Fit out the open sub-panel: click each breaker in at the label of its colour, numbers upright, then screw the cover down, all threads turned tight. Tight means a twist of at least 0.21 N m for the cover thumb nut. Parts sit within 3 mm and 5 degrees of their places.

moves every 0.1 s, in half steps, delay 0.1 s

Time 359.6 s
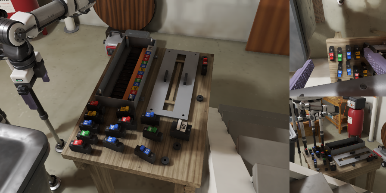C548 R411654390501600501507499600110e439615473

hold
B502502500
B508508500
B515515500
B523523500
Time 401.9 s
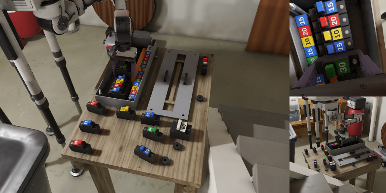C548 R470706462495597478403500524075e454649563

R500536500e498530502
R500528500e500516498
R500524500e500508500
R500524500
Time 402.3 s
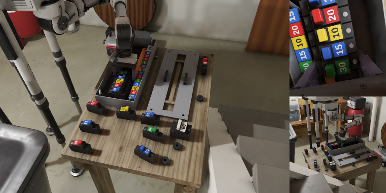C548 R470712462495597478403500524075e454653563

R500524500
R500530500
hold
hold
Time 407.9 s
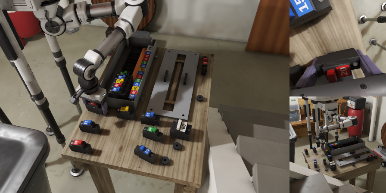C548 R442713422501600501408500540075e489635496

R502416502
R508402515500498500500
R520402533500496502500
R541436563500494502500e478486602
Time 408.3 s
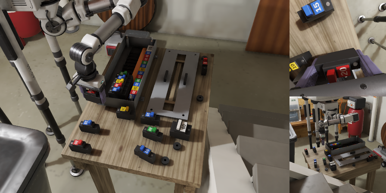C548 R444696424501600500408501539075e487628500

R558476593500492500500
R566498606500490500500
R568502606502488500500
R566502606502488500500
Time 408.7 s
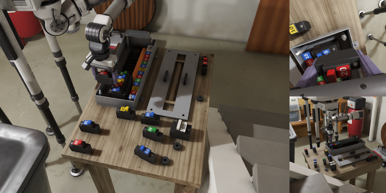C548 R456691444500600500406500533075e480627527

R566502606500490498500
R560502595500492498500
R549506578502492500500
R531516546
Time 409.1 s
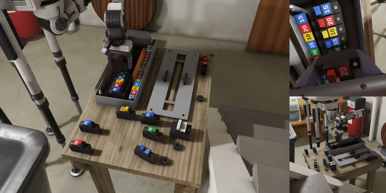C548 R470691467500600500403500525075e460633556

R512524517
R502516502
hold
hold
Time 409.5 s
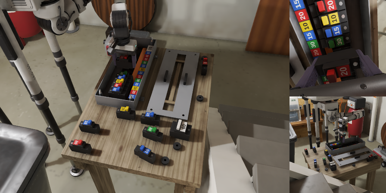C548 R472695469500600501403500524075e459634558

hold
R500512500
R500526502
R500544502
R500554502500498498500
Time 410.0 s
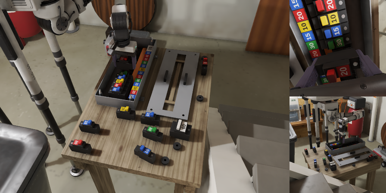C548 R472697469500600501403500525075e459636558

R498554500e504532500
R498546500500500500500
R500536498
R500528500
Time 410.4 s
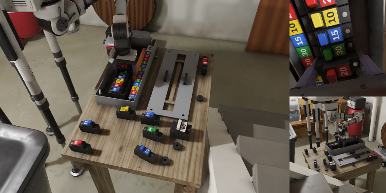C548 R472709469501600501403500524075e460642558

R500524500
R500522502
R500526502
R500532502
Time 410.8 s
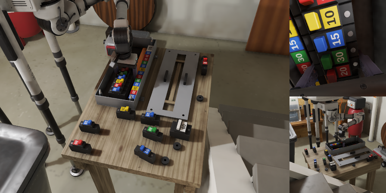C548 R472713469501600501403500524075e461644557

hold
hold
R500528502
R500522502
R500514502
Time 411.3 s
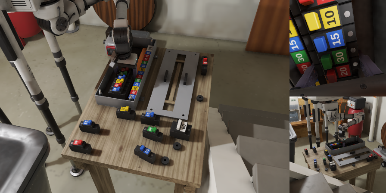C548 R472713469501600501403500524075e461644557

R500506502
R500502502
R500500502
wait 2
R500502502500500500510
R500502502500500500504
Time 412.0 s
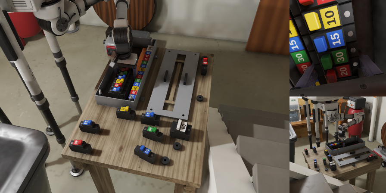C548 R472713469501600501403500524075e460644557

hold
hold
hold
hold
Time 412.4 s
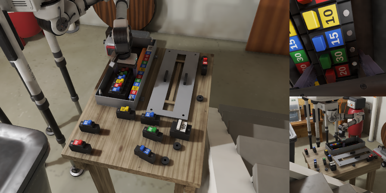C548 R472713469501600501403500524079e460644558

R500498500
R500494500
R500484500
R500470498
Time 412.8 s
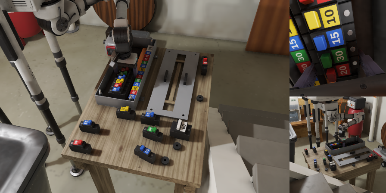C548 R472712469500600501403500524079e460643558

R500442498
R497422494500500500503
R481432458500500500503
R463456417500500500504
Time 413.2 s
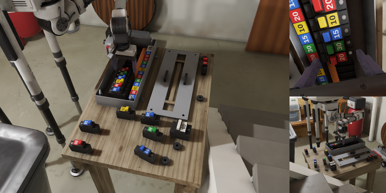C548 R470698466501600501403501524082e462635555

R452480392e587482393
R447494383
R445500383
R447500383500500502505
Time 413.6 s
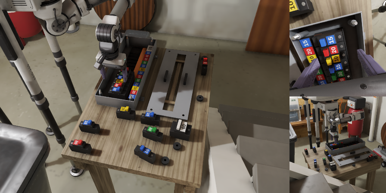C548 R459695441501600501403501524083e480631528

R449500383
R447502383
R447500383
R447500385498500500503
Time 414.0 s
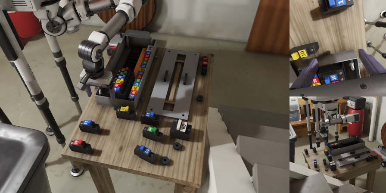C548 R448695416500600502403500524088e487628495

R452500396
R462502413
R478512447
R490522479
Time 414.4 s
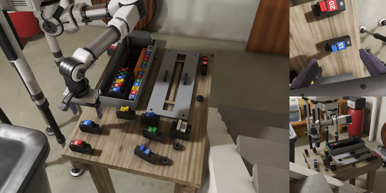C548 R439696398500600502403500524091e486628473

R498516496
hold
hold
R500510500
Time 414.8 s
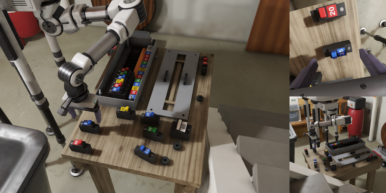C548 R439698397500600501403500524091e486630473

R502522500e504516500
R502538502500502500500e506526501
R502554502
R502562500
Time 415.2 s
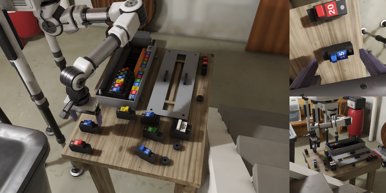C548 R439704397500600501403500525091e486633473

R500558500500500500474
R500544500
R500526500
R500512500
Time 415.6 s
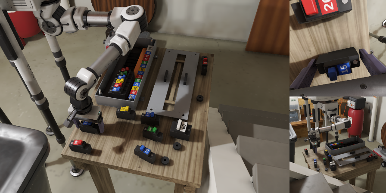C548 R439715397500600501403500525085e487639471

hold
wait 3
R500490502
R500472502
R500440500
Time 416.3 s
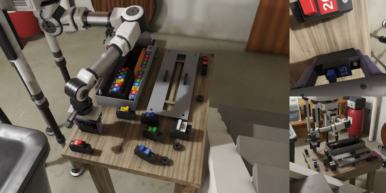C548 R439715397500600501403500525075e487639471

R502414502
R508400517
R516402538
R530438572
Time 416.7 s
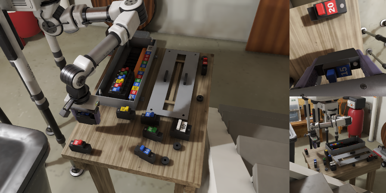C548 R441696400500600501403500525075e486627478

R545478602e506498623
R551498617e500512643
R551502619
R551502619
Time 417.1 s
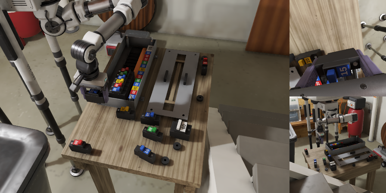C548 R449691419500600500403500525075e487628500

R551502619
R551500617
R551500617
R551500617
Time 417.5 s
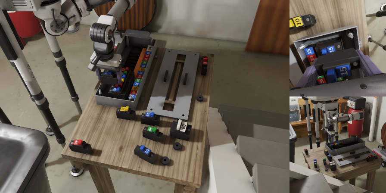C548 R460691444500600500403500525075e478631532

R551500615
R546502606e414530597
R538506587
R524516551
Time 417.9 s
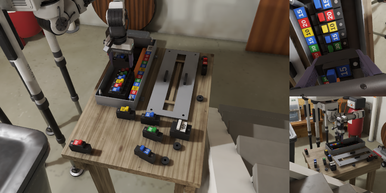C548 R470691468500600501403500525075e459636557

R510524519
R504518502
R500506500
hold
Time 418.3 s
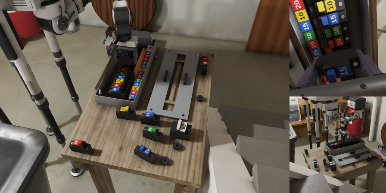C548 R473694475500600501403500525075e454639563

hold
R500512500
R500526502
R500542502
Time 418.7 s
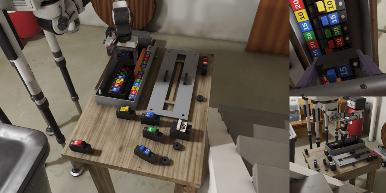C548 R473696475500600501403500525075e454640563

R500554500500500498500
R498554500
R500546500
R500536498
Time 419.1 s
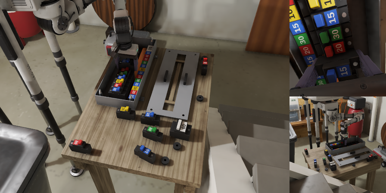C548 R473706475501600501403500525075e454645563

R500528498
R500522500
R500522500
R500524502
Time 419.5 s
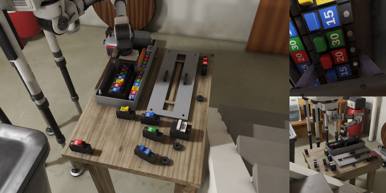C548 R473713475501600501403500525075e455648563

R500530502
hold
hold
R500526502
R500520502
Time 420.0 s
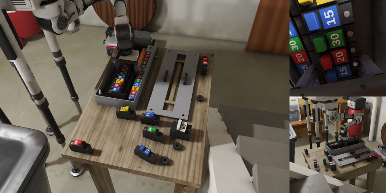C548 R473713475501600501403500525075e455648563

R500512502
R500504500
R500500500
R500498500
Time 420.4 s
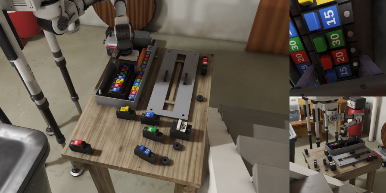C548 R473713475501600501403500525075e454648563

hold
hold
R500500502502500500510
R500500502502500500504
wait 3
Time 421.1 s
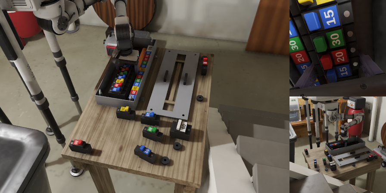C548 R473713475500600501403500525083e454648563

hold
hold
R500496500
R500484498
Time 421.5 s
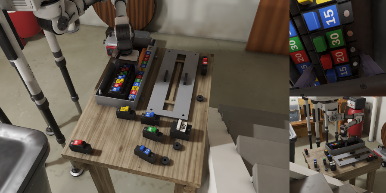C548 R473712475500600502403500525079e455647562

R500472498
R500446500e498480500
R501424494498500500503
R501432458
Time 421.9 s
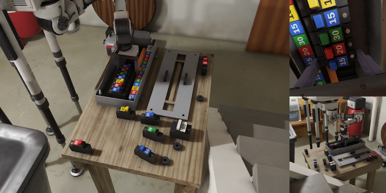C548 R473701475500600501403500525079e455643562

R502452416500500500505
R501476387
R502492379500500500504
R502500377
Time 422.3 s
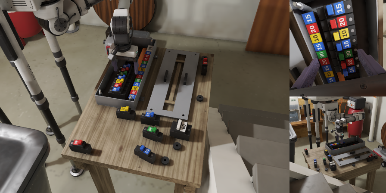C548 R474695456500600502403500525087e468638549

R502500375
R502500375
R504500380498500500504e544504380
R504502392
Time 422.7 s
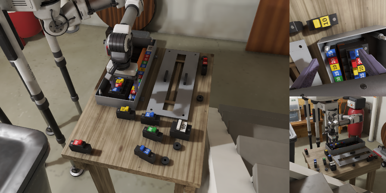C548 R474695429500600502403500525092e483635521

R502504410
R502512444
R501520478
R500516496
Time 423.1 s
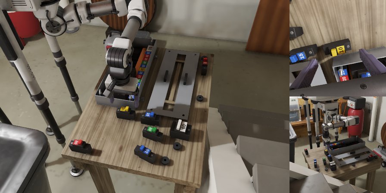C548 R474697413500600501403500524091e488637501

hold
hold
hold
R500510502
R500522502
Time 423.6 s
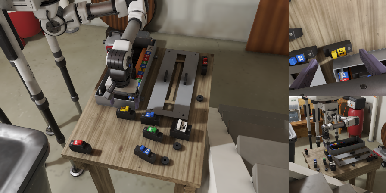C548 R474698413500600501403500525091e488637502

R502538500
R502552500
R500562500
R500560500500500500474
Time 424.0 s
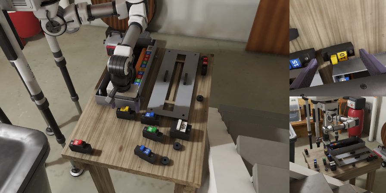C548 R475706413500600501403500524091e489641501

R500544500
R500526502
R500512500
hold
